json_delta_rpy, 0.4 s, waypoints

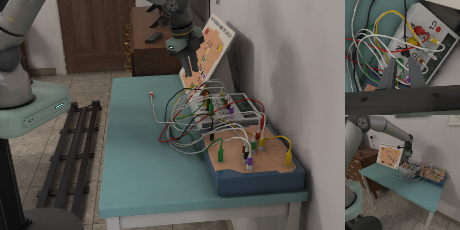R 626 189 194, 9 26 -96, 33 90 28, 19. Base. Camera 1130 -918 567, -42 82 -39, 89 45 -3

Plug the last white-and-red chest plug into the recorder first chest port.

{"arm": {"position": {"x": -123.1, "y": 80.3, "z": -27.9}, "rotation": {"roll": 6.0, "pitch": 20.4, "yaw": -11.2}}, "base": {"forward": 0.1, "left": 0.0, "turn_left": 0.0}}
